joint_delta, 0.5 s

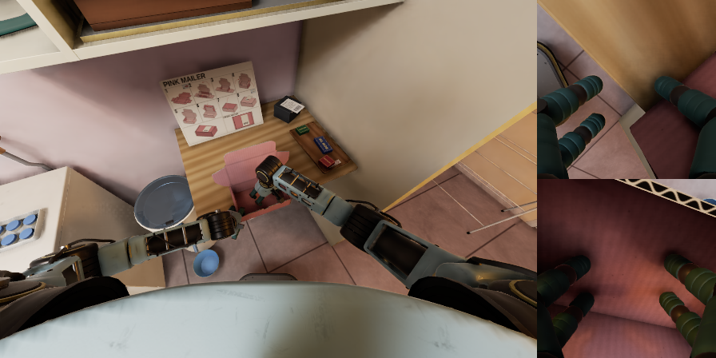R joints 35 3 -60 68 30 -78 -79, 463 16 880, 10 9 -99, -64 77 0, 58, tips 18 -36 131, 19 38 131, -19 38 131, -19 -38 131. L joints 19 42 -73 112 10 -71 -121, 352 131 861, 36 0 -93, 90 -26 35, 41, tips 19 30 130, 19 -27 130, -19 -27 130, -19 42 130. Torso joints 871. Base. Head 0 58. Camera 117 -1 1557, 53 0 -85, 0 -100 0

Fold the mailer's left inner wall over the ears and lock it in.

R497499497489498514494504t499498501i500502501m500500500r500500500 L499491492474496511495515t500506501i500492501m500492501r500500502 T498 B500500500
